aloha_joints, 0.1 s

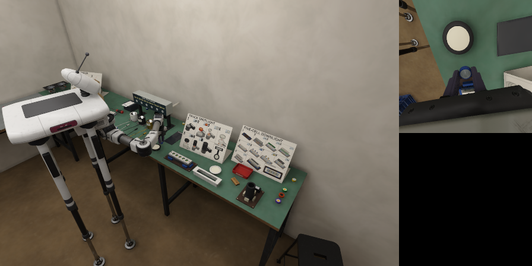R joints 78 90 -88 128 -89 92 123, 607 -91 105, -1 0 -100, 96 30 -1, 27. Torso joints 668. Base. Camera -98 -1475 1247, 51 64 -57, 78 -63 0
[1.354, 1.566, -1.540, 2.228, -1.548, 1.606, 2.146, 0.25, 0.668, 0.000, 0.000, 0.000]

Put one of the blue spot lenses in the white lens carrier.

[1.444, 1.564, -1.542, 2.160, -1.562, 1.608, 2.006, 0.00, 0.668, 0.000, 0.000, 0.000]
